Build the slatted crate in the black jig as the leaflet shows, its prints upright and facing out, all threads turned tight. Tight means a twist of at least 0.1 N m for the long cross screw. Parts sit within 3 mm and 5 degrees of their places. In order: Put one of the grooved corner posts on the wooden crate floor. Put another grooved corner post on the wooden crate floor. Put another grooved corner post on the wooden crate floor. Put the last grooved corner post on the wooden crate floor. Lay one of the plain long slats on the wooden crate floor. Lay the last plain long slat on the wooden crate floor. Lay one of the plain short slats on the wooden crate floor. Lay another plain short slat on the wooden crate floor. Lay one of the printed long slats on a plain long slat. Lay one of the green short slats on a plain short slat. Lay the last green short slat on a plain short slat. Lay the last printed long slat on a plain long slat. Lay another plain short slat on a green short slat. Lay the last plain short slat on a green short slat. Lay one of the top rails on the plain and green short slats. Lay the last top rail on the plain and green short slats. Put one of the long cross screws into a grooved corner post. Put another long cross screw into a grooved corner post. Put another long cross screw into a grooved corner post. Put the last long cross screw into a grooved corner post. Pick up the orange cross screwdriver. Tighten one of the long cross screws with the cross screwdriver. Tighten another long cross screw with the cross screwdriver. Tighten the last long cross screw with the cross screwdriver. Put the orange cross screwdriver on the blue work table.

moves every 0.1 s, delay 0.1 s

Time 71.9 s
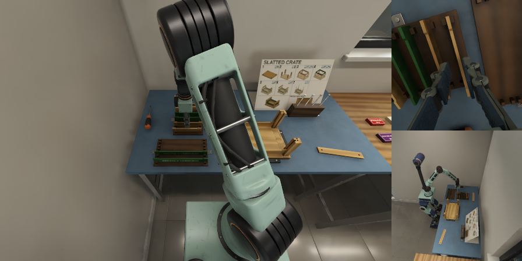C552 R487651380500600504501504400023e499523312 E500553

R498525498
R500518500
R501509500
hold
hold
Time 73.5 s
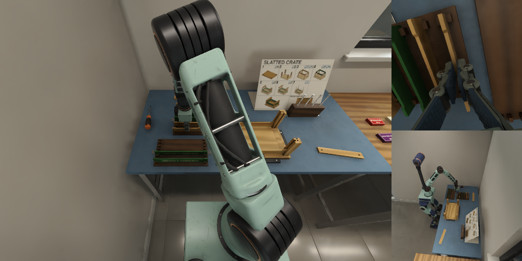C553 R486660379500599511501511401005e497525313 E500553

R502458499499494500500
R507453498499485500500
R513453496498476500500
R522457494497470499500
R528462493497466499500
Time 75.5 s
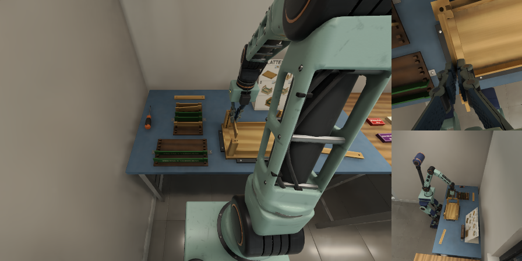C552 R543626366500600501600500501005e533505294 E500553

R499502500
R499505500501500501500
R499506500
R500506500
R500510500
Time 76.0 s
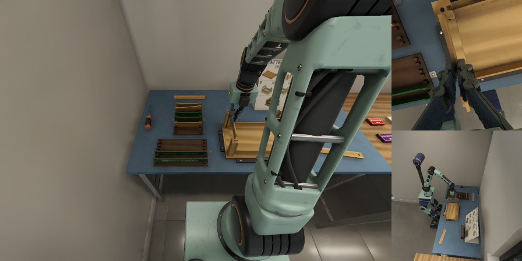C552 R543628366499600502600501501005e533505295 E500553

R500512500
R500508500
R500503500
hold
hold
R500507500
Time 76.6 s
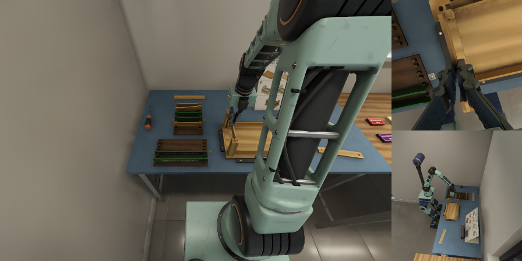C552 R543632366499600502600501501005e533506298 E500553

R500515500
R500523500
R500527500
R500529500
R500529499
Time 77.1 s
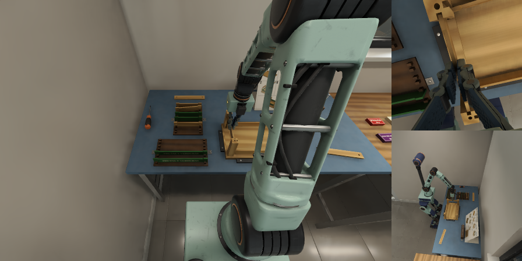C552 R543641366499600501600501501005e533509303 E500553

R500529499
R500528500
R500523500
R501517500
R500509500
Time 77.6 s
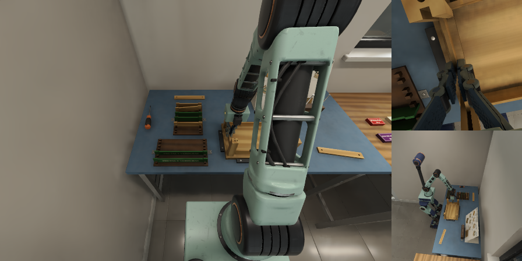C552 R542656366499600501600501501005e534515313 E500553

hold
hold
R500500500
R500500500501500500514
hold
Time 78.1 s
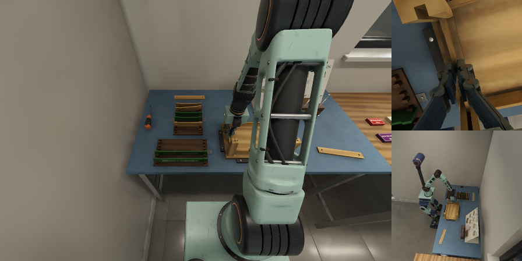C552 R543658366499600501600501502005e534516315 E500553

hold
hold
R500499500
R500491500
R499480500500499500503
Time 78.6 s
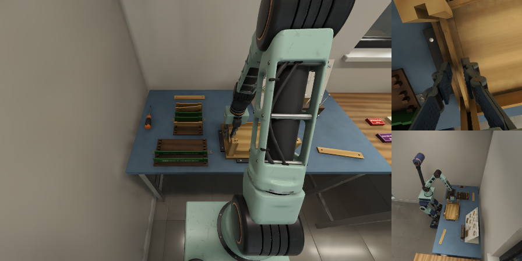C552 R543658366499600502600501502020e534516315 E500553

R494469503500494500500
R487464506499487500500
R478471510499481500500
R470482514500475500500
R463492517500470499500
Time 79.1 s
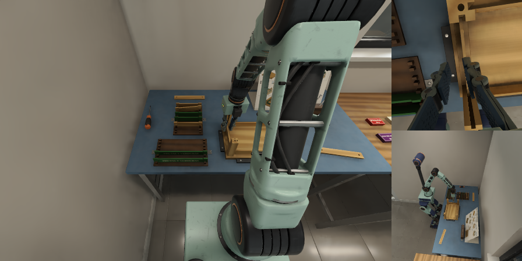C552 R537643368499600502598501519023e533510306 E500553

R460497518499466499500
R459500519499464500500
R458501519500464500500
R459501518500464500500
R459500518500465500500
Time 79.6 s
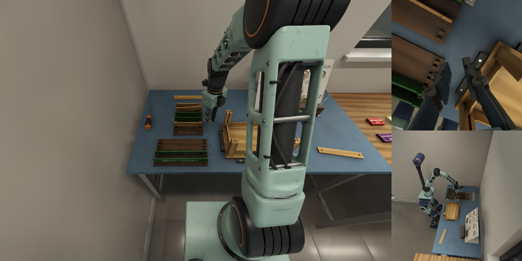C552 R516641378500600500568500573023e528514312 E500553

R460500518500466501500
R461502518501468501500
R462507518501471500500
R464513516501476500500
R476517511501486500500e487516514
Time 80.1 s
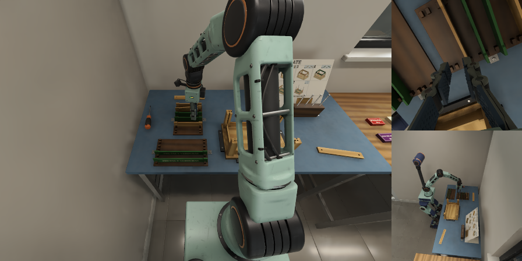C552 R494642387500600500513500599023e523522321 E500553

R488517505501494500500e491511509
R496510502500498501500e497505504
Re500501501
hold
hold
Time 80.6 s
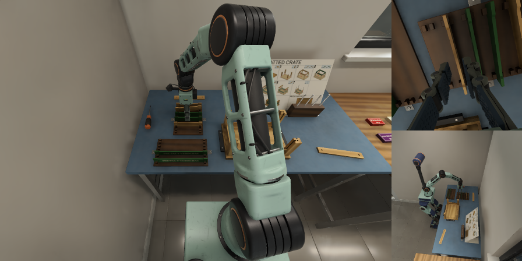C552 R487648390500600500498500600023e519528326 E500553

R500507500
R500514500
R500521500
R500525500
R500522500501500500500
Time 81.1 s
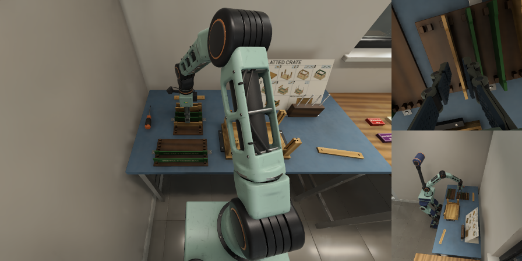C552 R487654390500600500499500600023e519530328 E500553

R500515500
R500507500
R500503500
hold
R500500500500500500477
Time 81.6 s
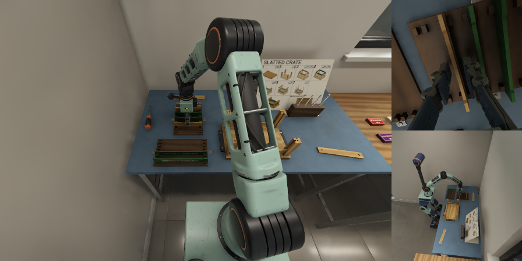C552 R487661391500600501499499600023e518534330 E500553

hold
hold
hold
hold
hold
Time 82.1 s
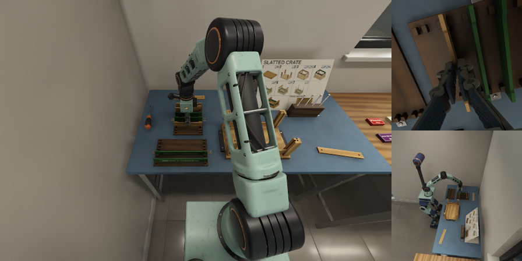C552 R487661391500600501499499600005e518534331 E500553

hold
hold
R500491500
R501479500
R503465499500501500500
R507456498500503500500
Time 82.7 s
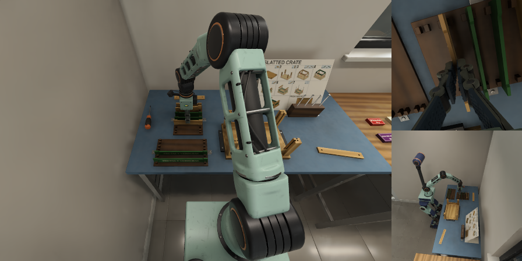C552 R488655391500600501499499600005e518531329 E500553

R517453496500507500500
R528456494499511500500
R535464494499513500500
R538473493499514500500
R539479492499515500500
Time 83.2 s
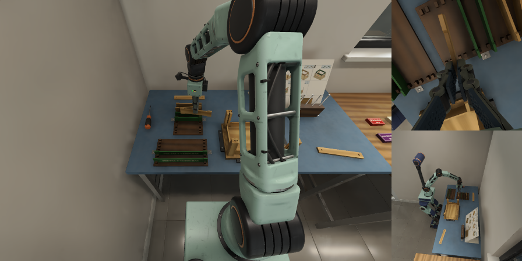C552 R500632388499600501516499599005e525518317 E500553

R541482492499517500500
R545485492499519499500
R546487491499519499500
R545489491500519500500
R545491491500519500500
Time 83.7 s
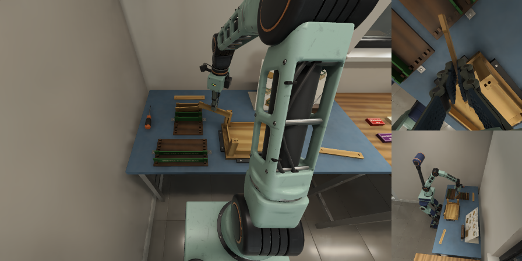C552 R524624383500600501548499588005e533511308 E500553

R546493491499518500500
R547494491499519499500
R547495491500519499500
R547495491500519500500
R546496491500518500500
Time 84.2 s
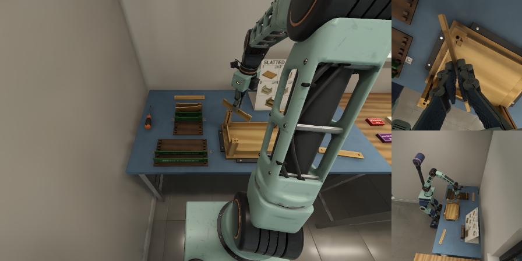C552 R549620379500600501576499565005e539508302 E500553

R547497491500518499500
R547498491500519499500
R547499491500519500500
R547500491499519500500
R547500491499518500500
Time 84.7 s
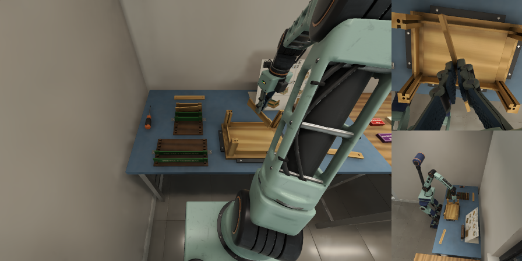C552 R575619374500600501594500535005e545508301 E500553

R548500491500517499500
R550501490501515499500
R551503490500513499500
R551504490500511499500
R543507492500508500500
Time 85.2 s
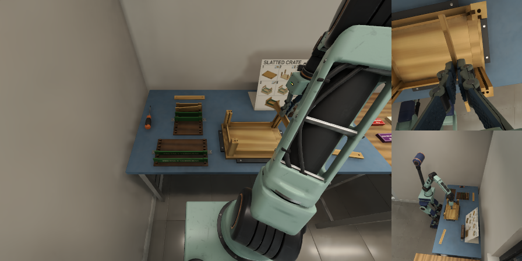C552 R602620369500600500600500507005e554512304 E500553

R532510493
R517512497500501499500
R505513499
R499509500
hold
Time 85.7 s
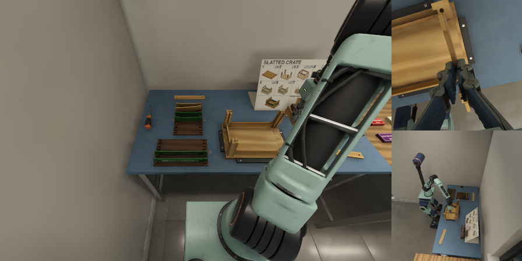C552 R613626366500600500600500501005e561516307 E500553

hold
hold
R499502499501500500500
R499505499
R500506499
R500506500
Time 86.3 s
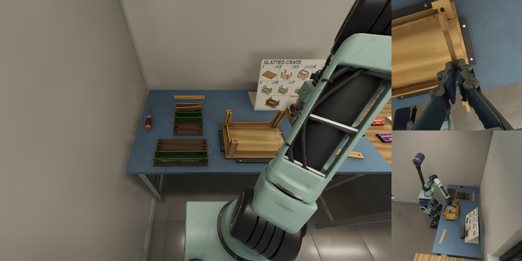C552 R613627366501600501600499502005e561516307 E500553

R500509500
R500512500
R500509500
hold
hold
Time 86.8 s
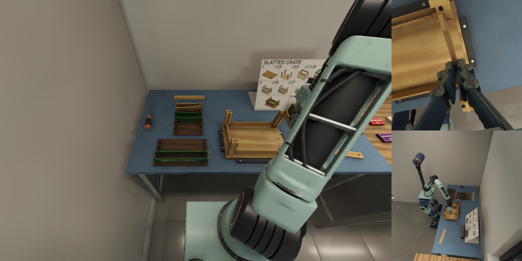C552 R613631366500600501600499502005e562518309 E500553

R500507500
R500516500
R500524500
R500527500
R500529499
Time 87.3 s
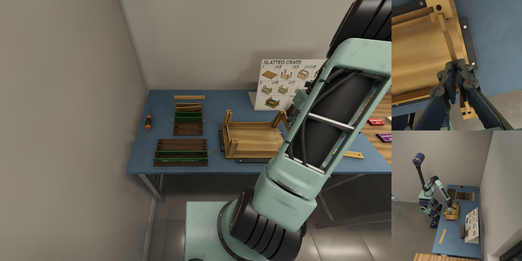C552 R613637366500600501600500502005e563520311 E500553

R500529500501501499500
R500529500
R500528500
R500524500
R500517500
